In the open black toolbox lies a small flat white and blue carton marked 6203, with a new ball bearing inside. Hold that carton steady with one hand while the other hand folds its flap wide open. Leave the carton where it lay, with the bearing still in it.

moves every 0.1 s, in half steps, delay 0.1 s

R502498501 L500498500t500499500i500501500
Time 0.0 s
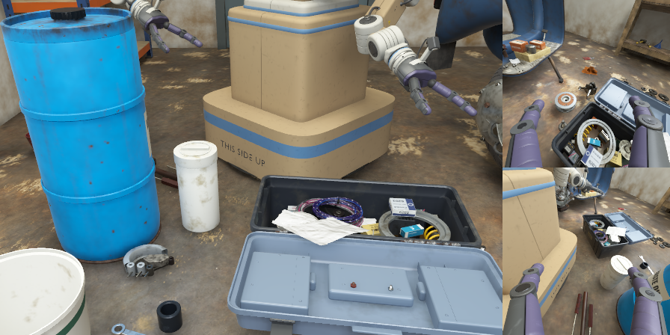C527 R452569560572552454452490413126t500426646i500574647e413518643 L600583466538539416415478452126t500575646i500426647e599535569

R502502501498500501500 L497504495502502499500t500488500i500512500
R501508502493500502500 L491516487507504498500i500512500
R503514503489500503500 L485530478513506497500t500489500i500511500
R505522503484500504500 L481540470520508495500t500493500i500511500
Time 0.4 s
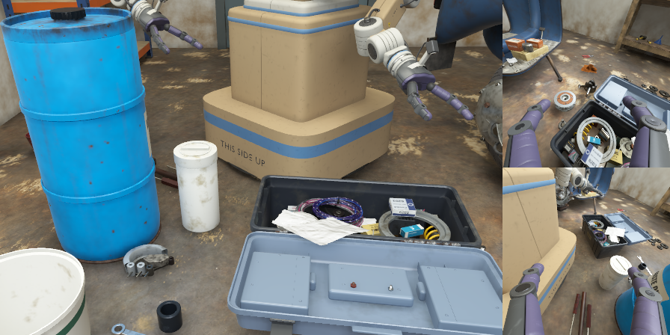C527 R452571560572551452452485413126t500426646i500574647e414519645 L598586463536543417413482453108t500563646i500438647e599537566

R507528504477502509500 L475550469526512494500t500494500i500511500
R509530504472502511500 L471558470530516495500t500495500i500511500
R507528504472502513500 L472560474532518498500t500494500i500511500
R508528502474502514500 L473556483532520498500t500493500i500509500
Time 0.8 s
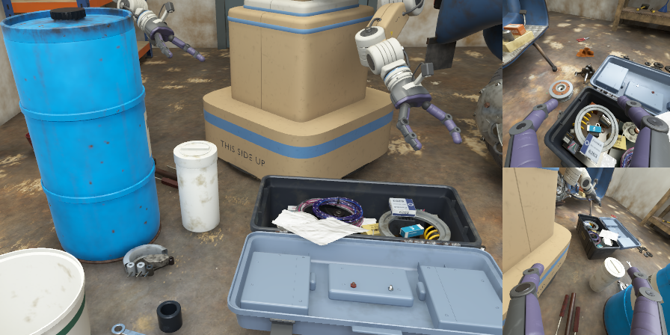C527 R453578560568546442454466418126t500426646i500574647e418524651 L592599457529558424408495461088t500555646i500450647e599541556

R508524500473502516500 L477552492531524500500t500492500i500504500
R509522498473502518500 L481548501531524502500t500492500i500504500e535488468
R511518499473502518500 L485544511531524502500t500499500i500501500
R509514498475500518500 L487538519528526503500t500495500i500516498
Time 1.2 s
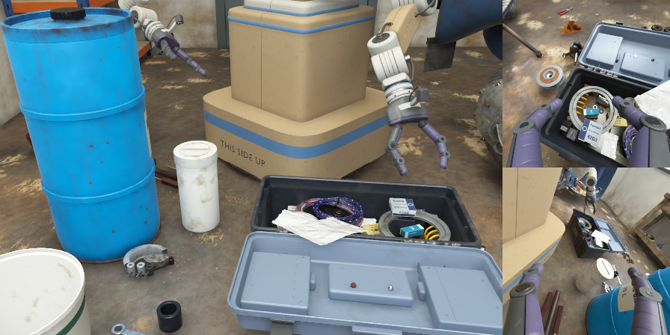C527 R455583560562541433459445428126t500426646i500574647e422527655 L587611457517574435403503477074t500547646i500456647e605539549

R509510496476500521500 L489534526526528505500t500499500i500501500
R510508494476500521500 L492532531526528505500t500497500
R507506496478500519500 L495526534524526504500t500496499i500502500
R507504496481500518500 L497520534519524505500t500498500i500497500
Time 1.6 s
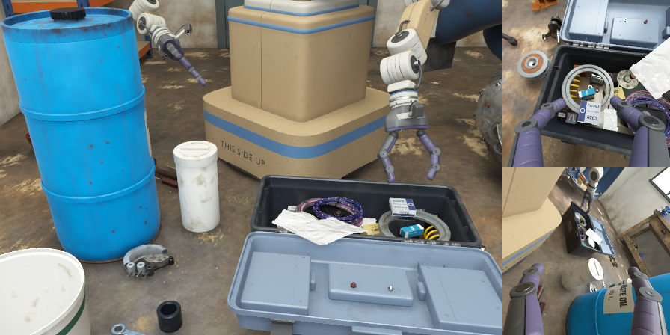C527 R457586559556537426469427439126t500426646i500574647e425530658 L585619464504585448400503498068t500544646i500459647e610536547

R507500496486500513500 L498514531514520504500t500499500
R505498497489500510500 L498510524512516503500
R502498499492500508500 L500506516508510502500
L499502510504506501500
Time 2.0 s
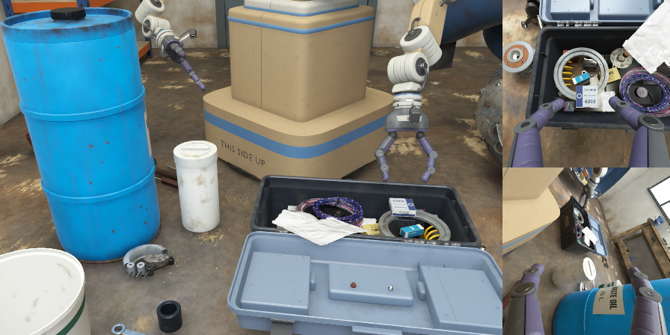C527 R458586558553535423475419446126t500426646i500574647e427531659 L585622469496589455400501509069t500543646i500458647e613534546

R502498501499500502500 L498500506502504501500i500499500
R502498501499500502500
hold
hold
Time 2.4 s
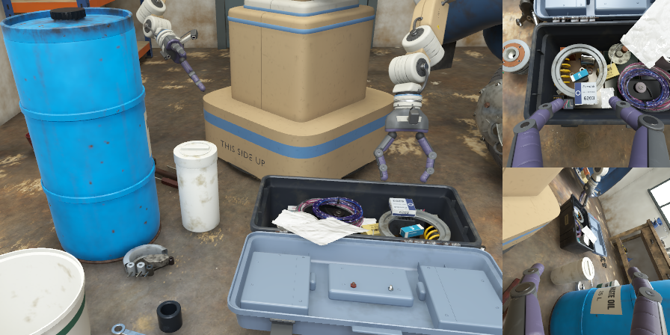C527 R458586558553535423476419447126t500426646i500574647e427531660 L584622470495590456401500511069t500543646i500457647e614533546

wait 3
R499496502 L500496500
hold
hold
Lt500499500i500501500
L502508501t500497500i500505500
L502522501t500489499i500517498
L500538500t500495499i500507499
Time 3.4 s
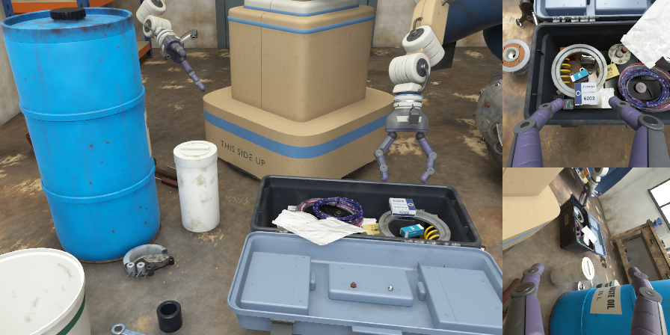C527 R458586558553535423476419447126t500426646i500574647e427531660 L585624470495590456401500511065t500542646i500460647e613534546

L500546500t500501500i500498500e480516480
L500544500t500504500
L500536500
L500526500t500501500
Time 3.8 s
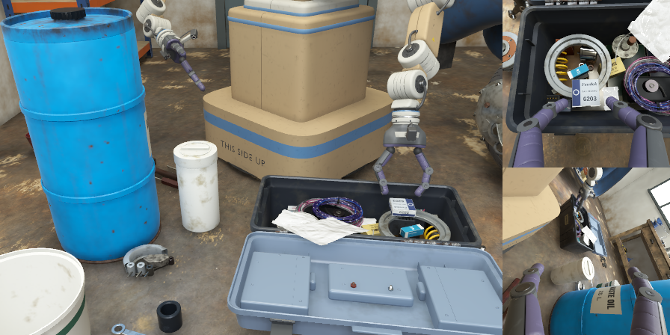C527 R458586558553535423476419447126t500426646i500574647e427531660 L585634470495590456401500511061t500539646i500462646e608537542

L499518502
L499508502
hold
hold
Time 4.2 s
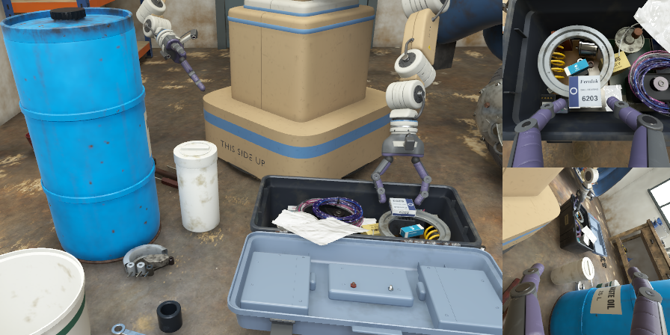C527 R458586558553535423476419447126t500426646i500574647e427531660 L584637470495590456401500511063t500540646i500461646e607539541

Lt500495500i500505500
hold
Lt500495500i500505500
Lt500495500i500505500
Lt500495500i500505500
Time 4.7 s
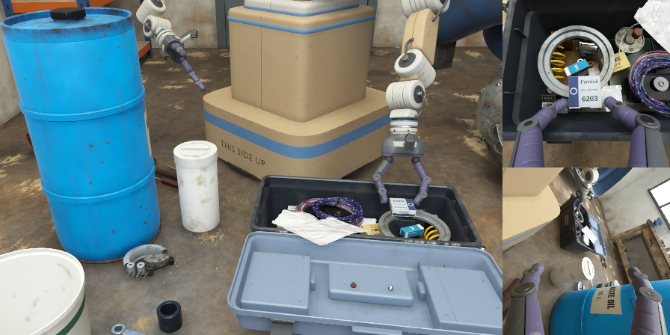C527 R458586558553535423476419447126t500426646i500574647e427531660 L584637470495590456401500511053t500535646i500465647e607539541

Lt500495500i500505500
Lt500495500i500501500
Lt500495499i500508499
Lt500487496i500522494
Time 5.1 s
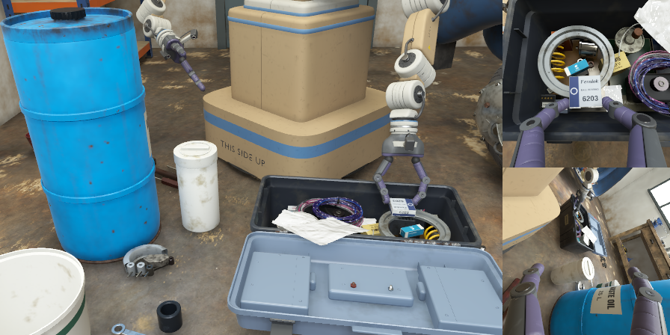C527 R458586558553535423476419447126t500426646i500574647e427531660 L584637470495590456401500511047t500531646i500467647e607539541

Lt500479493i500535488
Lt500477492i500536486
Lt500475492i500536486
hold
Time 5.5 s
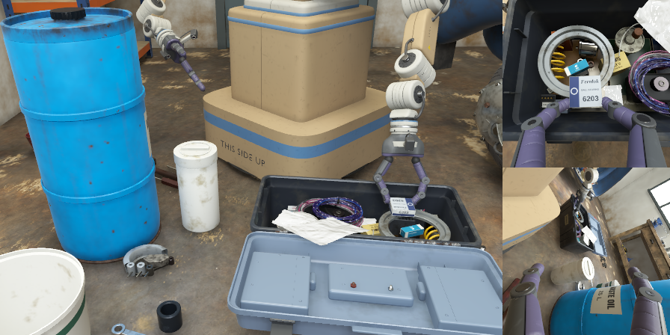C527 R458586558553535423476419447126t500426646i500574647e427531660 L584637470495590456401500511043t500529646i500470646e607539541

hold
R502504499497502503500 L500482500
R505510495497504505500 L496464501
R508518492494508509500 L484448506502500501500
R509524490493510513500 L470436511
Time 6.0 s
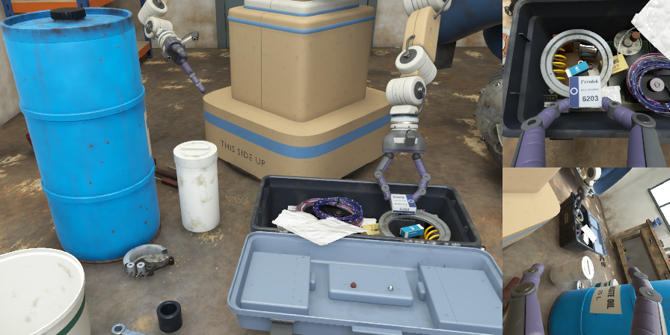C527 R458588557550535421478417449126t500426646i500574647e429533660 L584633470495590456401500511043t500529646i500470646e609537544

R509526490492512514500 L450430516504498501500e510492517
R512528487490512516500 L430432521504496501500e498500514
R510526486490510514500 L416440528506496500500e482510512
R509522488493510513500 L410448528506496500500e472518503
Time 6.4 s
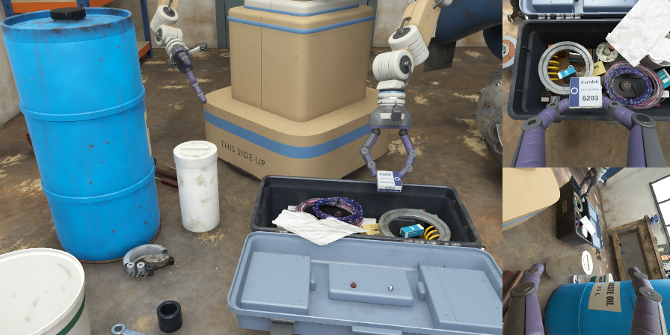C527 R460594554540534415483412456126t500426646i500574647e436537660 L571618474496591459400500509043t500529646i500470646e609536548

R507522487493510513500 L408456530506496500500e470520488
R507520487493510511500 L403462533506496502500e474520464
R507516489496508509500 L402468535506496502500e480516433
R506514491496508509500 L402472536508496500500e475512405
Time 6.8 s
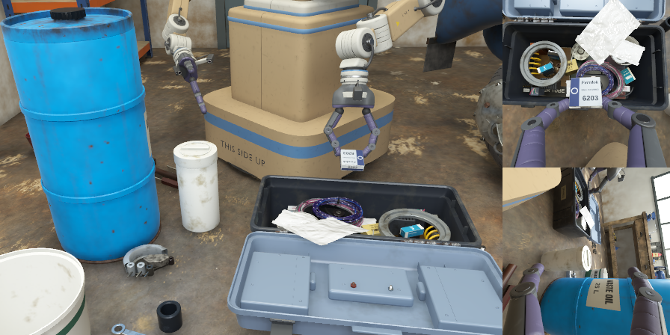C527 R461599551531532411488408462126t500426646i500574647e441541658 L550610481497593463400499506043t500529646i500470646e604540540

R507512489496506509500 L403474539508496500500e459512396
R507514489496506509500 L403476539508496500500e440514412
R505512489496506507500 L403478541508496500500
R503510488494506507500 L403478541508496500500
